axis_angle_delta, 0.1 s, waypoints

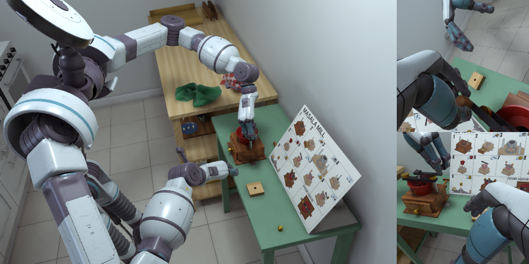R 453 11 133, -10 56 -82, 98 18 0, 119, tips 21 -14 152, 30 130 154, 6 130 154. L 623 190 180, 28 -8 -96, 26 97 0, 15, tips 21 -40 153, 34 -77 155, 9 -75 154. Base. Camera 516 -917 1111, -8 77 -63, 99 2 -11

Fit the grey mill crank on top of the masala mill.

right position: 0.1 0.0 -0.1; thumb: 0.0 0.0 0.0; index: 0.0 0.0 0.0; middle: 0.0 0.0 0.0
left position: -0.2 0.0 0.0; rotation: 0.00 0.00 -1.00 1.0; gripper: 0.0; thumb: 0.2 -1.9 -0.6; index: -0.2 1.0 -0.3; middle: 0.0 0.8 -0.3
base: -0.1 0.0 0.0
